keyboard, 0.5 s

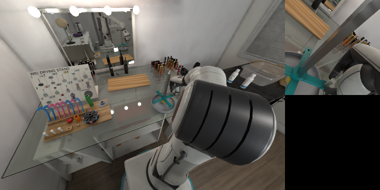R 251 522 575, 8 99 10, -25 -8 96, 10, tips 21 44 176, 23 88 178, 9 62 99, -14 57 89, -31 56 79. Base. Camera 632, 0 69 72, 100 0 0

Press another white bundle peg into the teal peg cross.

> a2 r33 w4 x3 thumb 0 4 0 index 0 -3 0 middle 1 -1 6 ring 0 0 3 little 1 -2 4
